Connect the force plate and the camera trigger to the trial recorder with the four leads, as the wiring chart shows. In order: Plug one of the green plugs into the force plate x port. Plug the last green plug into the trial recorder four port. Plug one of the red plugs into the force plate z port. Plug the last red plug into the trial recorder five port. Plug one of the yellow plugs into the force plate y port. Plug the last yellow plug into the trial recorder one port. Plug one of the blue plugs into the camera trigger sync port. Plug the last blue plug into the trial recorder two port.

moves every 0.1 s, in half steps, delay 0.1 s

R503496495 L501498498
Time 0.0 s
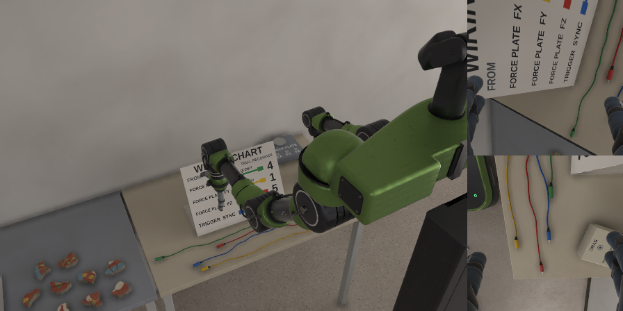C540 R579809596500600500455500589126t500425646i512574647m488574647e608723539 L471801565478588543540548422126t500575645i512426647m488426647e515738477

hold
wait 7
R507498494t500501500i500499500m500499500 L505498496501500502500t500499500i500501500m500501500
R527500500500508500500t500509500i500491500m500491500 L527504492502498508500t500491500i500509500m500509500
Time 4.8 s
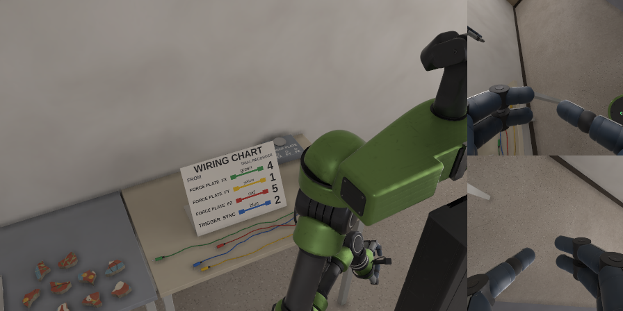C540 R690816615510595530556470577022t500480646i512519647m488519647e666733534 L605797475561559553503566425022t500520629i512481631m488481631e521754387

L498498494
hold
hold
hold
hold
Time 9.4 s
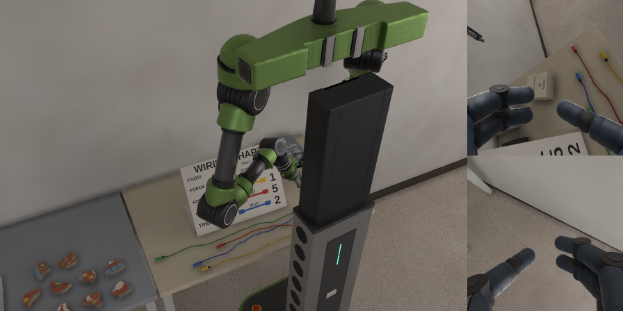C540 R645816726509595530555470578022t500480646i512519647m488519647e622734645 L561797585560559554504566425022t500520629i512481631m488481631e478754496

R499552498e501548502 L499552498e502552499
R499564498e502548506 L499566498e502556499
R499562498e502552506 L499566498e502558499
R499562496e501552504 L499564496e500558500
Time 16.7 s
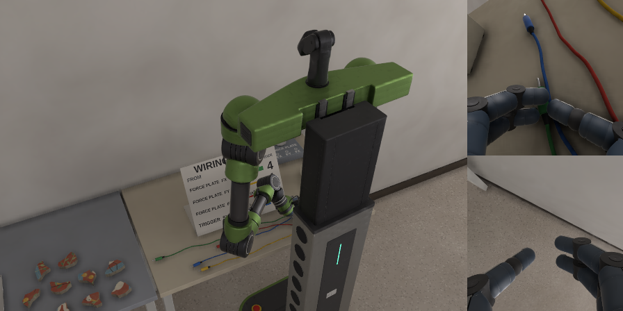C540 R645865726509595530555470578022t500480646i512519647m488519647e622783644 L562864592563568537506543410002t500511629i512496631m488488631e492809509

L499496498t500493496i500504497m500505497
L499492498t500488493i500506495m500510495
L499486498t500491495i500504496m500508496
L499482498
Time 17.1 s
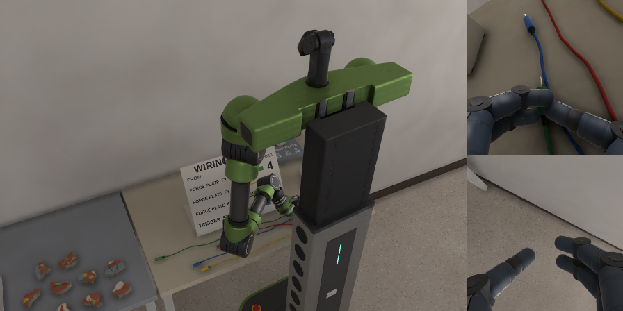C540 R645864726509595530555470578022t500480646i512519647m488519647e622783644 L562863592563568537506543410000t500508628i512500629m488488631e492809509

L499476498i500503498
L499472498
L499468498
L499464498
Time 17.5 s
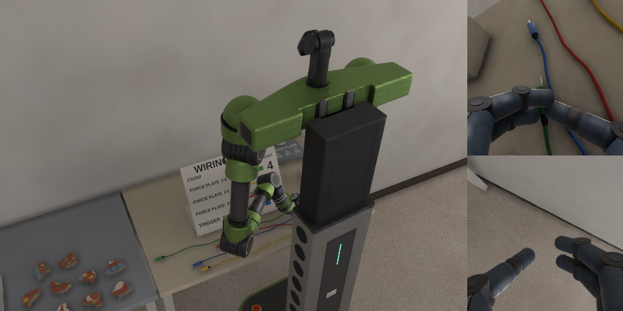C540 R645865726509595530555470578022t500480646i512519647m488519647e622783644 L562859592563568537506543410000t500508628i512500628m488488631e492809508

L499466496
L499468498
L499478498
L499486498
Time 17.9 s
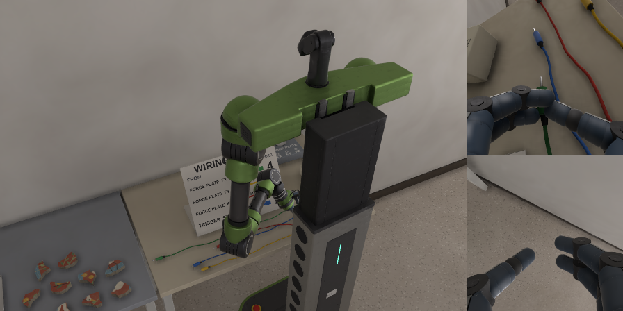C540 R645864726509595530555470578022t500480646i512519647m488519647e622783644 L562854592563568537506543410000t500508628i512500628m488488631e492809508

hold
hold
hold
L524494503501508498500
L550488508500518494500
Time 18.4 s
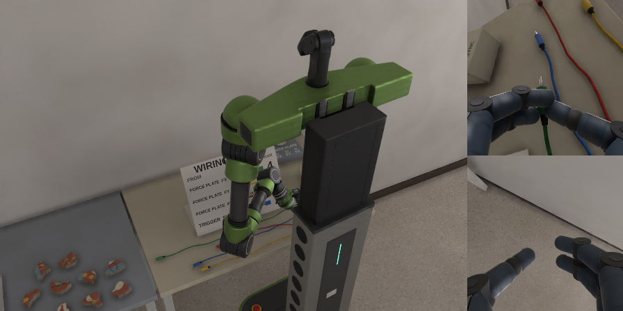C540 R645864726509595530555470578022t500480646i512519647m488519647e622783644 L562853592563568537506543410000t500508628i512500628m488488631e492809508

L585480519504530491500
L609474524505540488500
L624470532509544487500
L630466537511546488500t500492495i500504498m500510495
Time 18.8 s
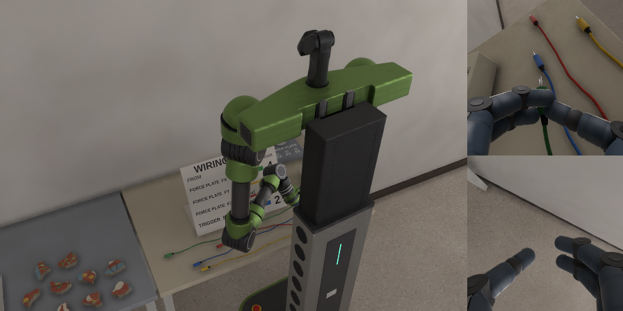C540 R645864726509595530555470578022t500480646i512519647m488519647e622783644 L573851595570565529496544410000t500508628i512500628m488488631e495811517

L628464544516546489500t500490494i500505497m500511494
L625460549521544492500t500488492i500507496m500513493
L615460558527540494500t500487491i500508495m500514492
L605460567533536499500t500485489i500509494m500516491
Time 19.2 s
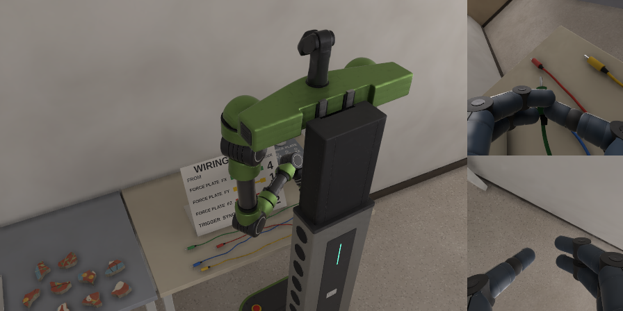C540 R645865726509595530555470578022t500480646i512519647m488519647e621783644 L594846602579559515477552417000t500507627i512501628m488488631e505811536

L583460576538528503500t500484487i500509493m500518489
L562462584542520508500
L532464587544512514500i500509493
L508468590545504520500t500484488
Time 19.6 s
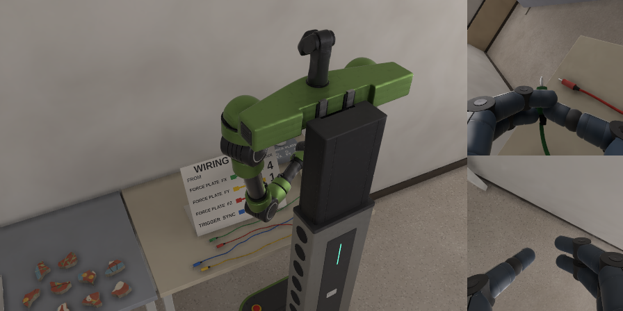C540 R645865726509595530555470578022t500480646i512519647m488519647e621783644 L609839615581557513463567436000t500507627i512502627m488487632e519807552

L483474592545498524500m500519488
L467478593542494529500
L452482598539492532500
L439486599535492535500
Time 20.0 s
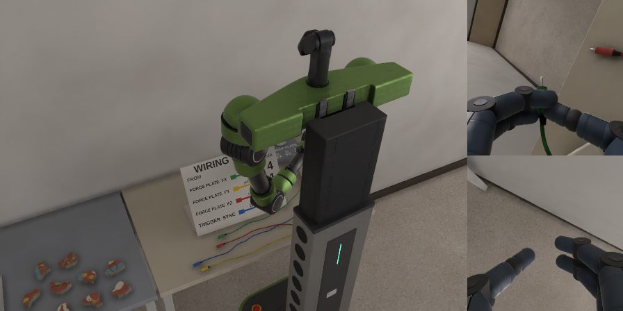C540 R645865726509595530555470578022t500480646i512519647m488519647e621783644 L607835630573563527453575453000t500507627i512503627m488487632e523805557

L428490602532494538500
L420492605531498541500
L413494603527500542500
L410498597524504545500
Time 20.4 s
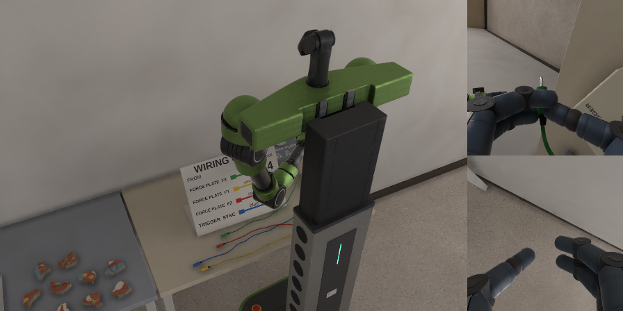C540 R645865726509595530555470578022t500480646i512519647m488519647e621783644 L595834647558571540439571465000t500507627i512503627m488487632e525802563

L409500587522504546500
L410502578522506546500
L413504567520506546500
L415506558520506546500
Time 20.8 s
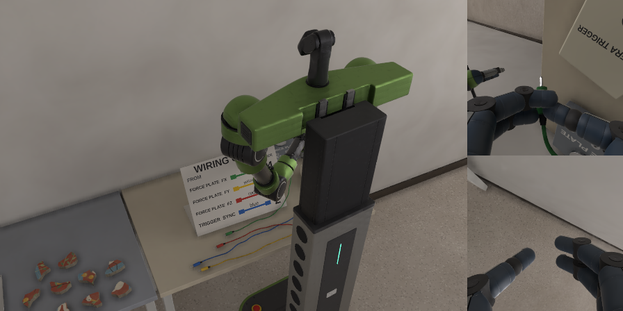C540 R645865726509595530555470578022t500480646i512519647m488519647e621783644 L581835662542577548422557475000t500507627i512503627m488487632e526799569

L418508549520506548500
L423508542520506548500
L427508536520506546500
L430508531520504546500
